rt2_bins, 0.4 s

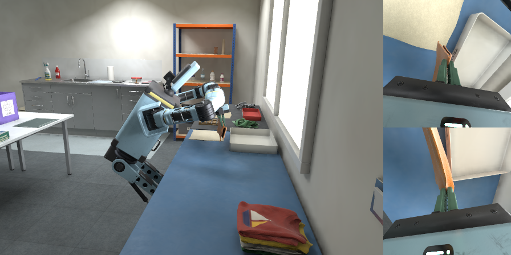R 503 -121 184, 24 0 -97, 97 -2 24, 4. L 506 103 183, 25 0 -97, 97 -1 25, 4. Base. Camera 239 -1915 662, 3 96 -27, 100 -3 2

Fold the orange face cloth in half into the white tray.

0 128 128 128 128 128 128 255 128 128 128 128 128 128 255 128 128 128
